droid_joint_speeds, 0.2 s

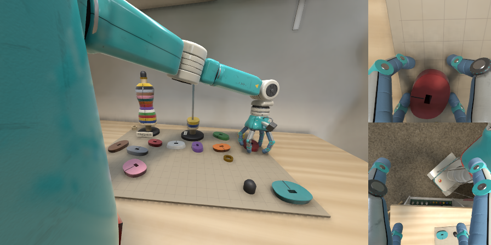R joints 138 63 -99 99 -35 112 148, 312 -222 439, -28 -20 -94, -9 98 -19, 126, tips 0 -73 123, 72 0 123, 0 72 123, -72 0 123. L joints 76 37 -81 47 -83 76 -153, 596 274 21, -5 -6 -100, -100 -6 5, 75, tips 0 40 123, 35 0 123, 0 -49 123, -48 0 123. Torso joints 446. Base. Head 56 18. Camera 129 77 262, 54 78 -31, 82 -57 0

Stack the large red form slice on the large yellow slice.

[0.00, 0.00, 0.00, 0.00, 0.00, 0.00, 0.00, 0.00, 0.000, 0.000, 0.000, 0.000, 0.000, 0.000, 0.000, 0.000, 0.000, 0.000, 0.000, 0.000, 0.00, 0.00, 0.00, 0.00, 0.00, 0.00, 0.00, 0.38, 0.000, 0.000, 0.000, 0.000, 0.000, 0.000, 0.000, 0.005, 0.000, 0.000, 0.000, 0.000, 0.000, 0.000, 0.000, 0.00, 0.00, 0.00]
